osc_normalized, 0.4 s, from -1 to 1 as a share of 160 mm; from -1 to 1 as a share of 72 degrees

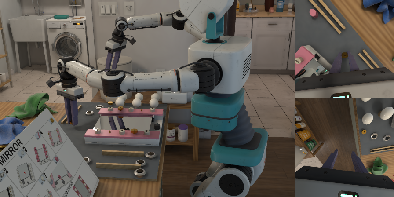R 674 -153 173, 32 -2 -95, 7 100 0, 56. L 619 272 48, 1 1 -100, 97 -26 0, 25. Base. Camera -273 1343 651, 41 -84 -35, -90 -43 -2

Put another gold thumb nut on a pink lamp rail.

[0.000, 0.000, 0.000, 0.000, 0.000, 0.000, 0.12, -0.309, 0.055, 0.154, -0.006, -0.005, 0.471, 0.71, 0.000, 0.000, 0.000]
